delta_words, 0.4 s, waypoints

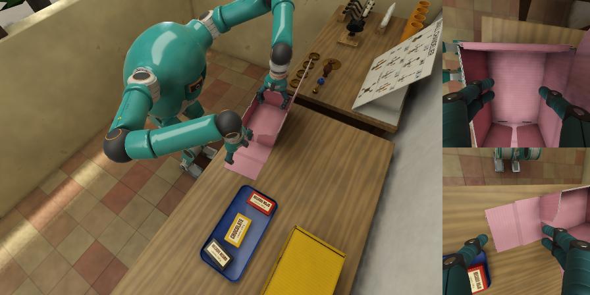R 26 673 422, 14 95 27, 55 -31 78, 90, tips 0 -57 146, 12 51 147, -12 51 147. L 175 700 664, 0 100 1, 88 1 -48, 73, tips 0 47 146, 12 -44 146, -12 -44 146. Base. Camera 785, -5 84 54, 100 6 0

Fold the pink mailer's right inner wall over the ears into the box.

R left 6 down 22 near 13 tipnear 5 ccw 3 tipleft 2 close 30t500513498i500481484m500481484 L left 2 down 33 near 3 tipaway 0 open 1t500500499i500498501m500498501 B500500500
